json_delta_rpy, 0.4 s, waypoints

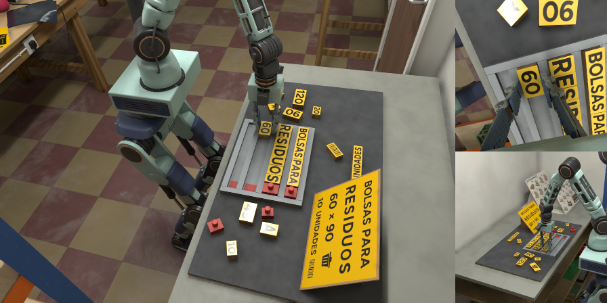R 386 -40 61, 0 0 -100, 100 0 0, 37. Base. Camera 558 -835 869, -24 61 -75, 96 28 -8

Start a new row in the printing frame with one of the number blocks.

{"arm": {"position": {"x": 0.0, "y": 0.0, "z": -3.0}, "rotation": {"roll": 0.0, "pitch": -0.1, "yaw": 0.0}, "grip": 0.20}, "base": {"forward": -0.1, "left": 0.0, "turn_left": 0.0}}
